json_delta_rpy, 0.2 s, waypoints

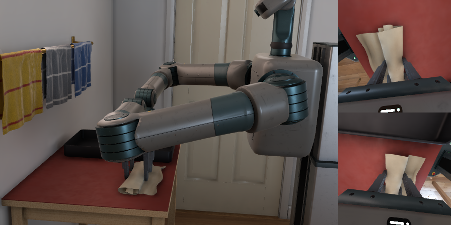R 501 -74 18, 0 24 -97, -100 2 0, 57. L 503 1 18, -1 -24 -97, 100 -2 0, 57. Base. Camera 272 1220 539, 10 -97 -23, -99 -11 3

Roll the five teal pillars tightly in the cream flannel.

{"right": {"position": {"x": 0.2, "y": 0.4, "z": 1.1}, "rotation": {"roll": 0.0, "pitch": -0.1, "yaw": 0.0}, "grip": 0.43}, "left": {"position": {"x": -0.5, "y": -0.2, "z": 1.1}, "rotation": {"roll": -0.1, "pitch": 0.0, "yaw": 0.1}, "grip": 0.43}, "base": {"forward": -0.1, "left": 0.0, "turn_left": 0.0}}
